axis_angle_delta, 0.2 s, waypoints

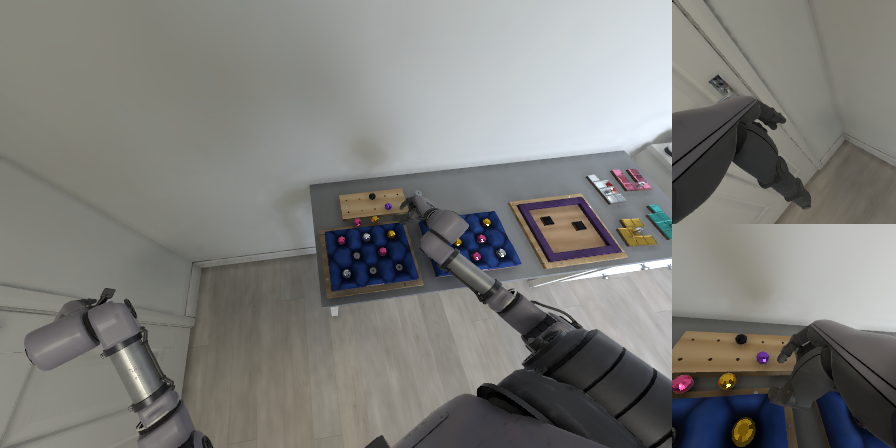R 435 -446 83, 32 26 -91, 68 -74 3, 22, tips 15 21 124, 23 73 125, 5 43 74, -11 40 66, -27 38 59. L 575 428 169, 15 -3 -99, -71 -70 -9, 96, tips 15 12 123, 26 -105 124, 5 -106 125, -16 -106 122, -40 -102 103. Base. Camera 214 -33 802, 39 -23 -89, -52 -85 0

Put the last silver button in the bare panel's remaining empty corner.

right position: 1.8 -4.4 0.0; rotation: 0.66 -0.30 -0.69 6.3; gripper: 2.2; thumb: -0.1 0.0 0.0; index: 0.0 0.0 0.0; middle: 0.0 0.0 0.0; ring: 0.0 0.0 0.0; little: 0.0 0.0 0.0
left position: 0.0 0.0 0.0; thumb: 0.0 0.0 0.0
base: 0.0 0.0 0.0
